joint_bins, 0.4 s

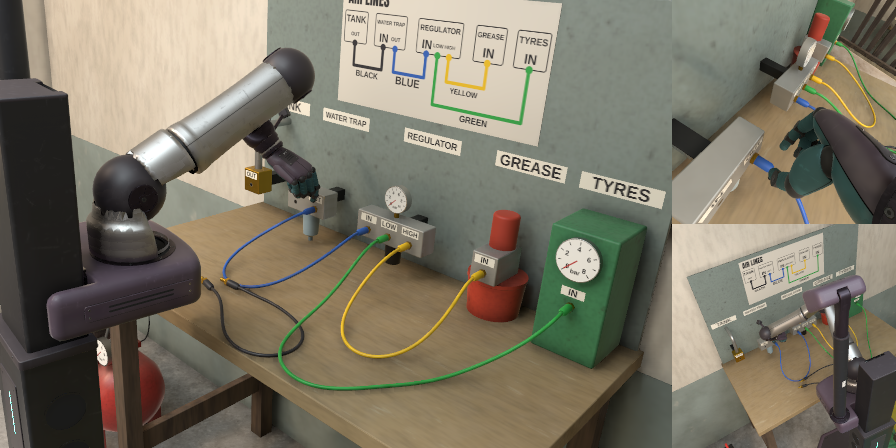R joints 2 61 60 88 87 -88 -20, 591 209 156, 35 11 -93, 29 -96 0, 16, tips 16 25 124, 15 68 125, 7 43 74, -10 40 66, -22 39 59. Torso joints 705. Base. Camera -359 -1001 684, 61 70 -36, 77 -64 6

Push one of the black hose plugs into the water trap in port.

128 128 128 128 128 128 129 42 128 128 128 128 128 128 128 128 128 128 128 128 128 128 128 128 124 134 128
